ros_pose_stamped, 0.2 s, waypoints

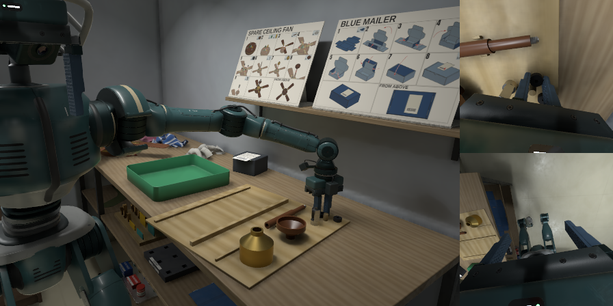R 405 -99 423, 0 0 -100, 0 -100 0, 110. L 386 683 22, 0 0 -100, 38 92 0, 25. Base. Camera 833 -204 477, -67 70 -26, 72 69 1
right_pose: {position: {x: 0.4046, y: -0.0993, z: 0.4234}, orientation: {x: -1.000, y: 0.001, z: 0.000, w: 0.000}}
right_gripper: {position: 0.1100}
left_pose: {position: {x: 0.3858, y: 0.6833, z: 0.0222}, orientation: {x: 0.195, y: 0.981, z: 0.000, w: 0.002}}
left_gripper: {position: 0.0245}
base: {forward: 0.0000, left: 0.0000, turn_left: 0.000}

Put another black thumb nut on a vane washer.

right_pose: {position: {x: 0.4047, y: -0.0995, z: 0.4233}, orientation: {x: -1.000, y: 0.001, z: 0.000, w: 0.000}}
left_pose: {position: {x: 0.3850, y: 0.6760, z: 0.0784}, orientation: {x: 0.196, y: 0.981, z: 0.000, w: 0.002}}
left_gripper: {position: 0.0000}
base: {forward: -0.0004, left: -0.0001, turn_left: 0.000}
